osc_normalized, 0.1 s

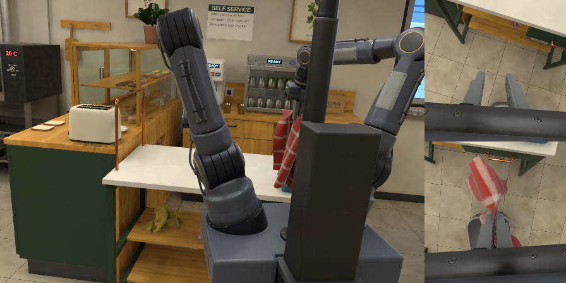R 403 -124 1203, 26 -1 -97, -2 -100 0, 3. L 414 226 1110, 53 -1 -85, -2 -100 0, 30. Base. Camera -846 358 1452, 95 -14 -27, -13 -99 6

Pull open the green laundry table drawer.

[0.004, -0.002, -0.001, 0.000, 0.000, 0.000, 0.91, 0.003, -0.002, -0.001, 0.000, 0.000, 0.000, 0.45, 0.047, 0.044, -0.067]
